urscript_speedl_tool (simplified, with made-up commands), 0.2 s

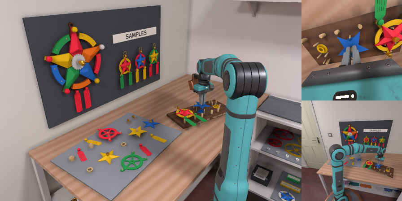R 305 624 1246, 0 100 0, -86 0 -51, 7. Camera 708, 0 44 90, 100 1 0

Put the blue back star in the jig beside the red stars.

speedl(in_tool([0.002, -0.001, 0.019, -0.02, -0.02, 0.00]), a=5)
rq_move(255)
